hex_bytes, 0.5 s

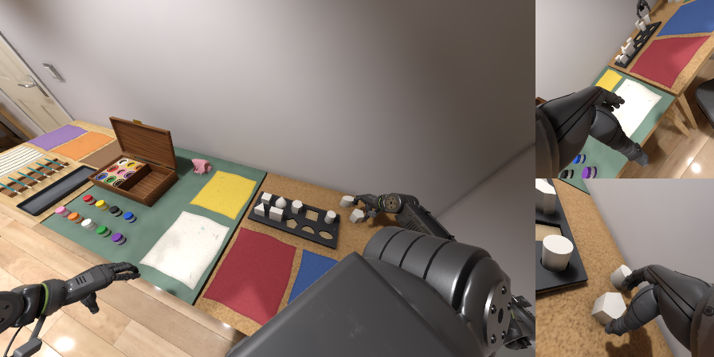R 396 648 427, 0 100 0, -20 0 98, 65, tips 12 1 105, 20 78 106, 5 78 105, -8 34 56, -18 33 50. L -389 533 107, 0 100 0, -60 0 -80, 81, tips 13 10 103, 18 -89 104, 3 -90 105, -11 -90 102, -24 -88 86. Base. Camera 1496, 0 72 69, 100 0 0

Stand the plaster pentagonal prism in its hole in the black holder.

7FE8008398008008003248008008008008008008008008008008008008008008007FC7FF802800800800000800800800800800800800800800800800800800800800800800800
